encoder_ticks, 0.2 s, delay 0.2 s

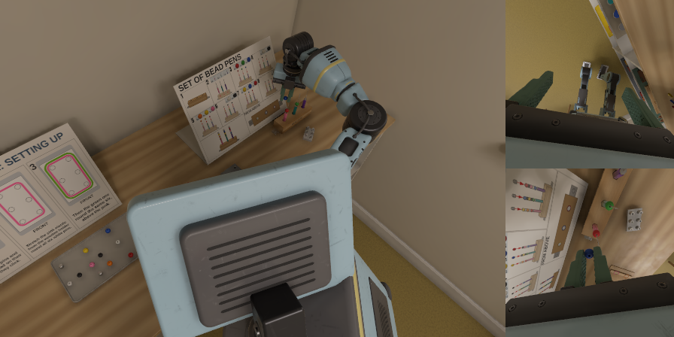R joints 105 131 -72 80 -78 96 -130, 77 -769 946, 1 0 -100, -99 16 -1, 14. L joints 151 38 -78 124 125 -100 92, 340 135 1045, 0 0 -100, 0 -100 0, 110. Torso joints 309. Base. Camera 216 66 1741, -4 -55 -83, -100 -5 8
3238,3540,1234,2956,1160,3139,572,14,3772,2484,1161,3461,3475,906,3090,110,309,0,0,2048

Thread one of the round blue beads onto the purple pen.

3194,3479,1243,2663,1148,3159,382,0,3771,2484,1161,3461,3475,906,3090,110,309,0,0,2048
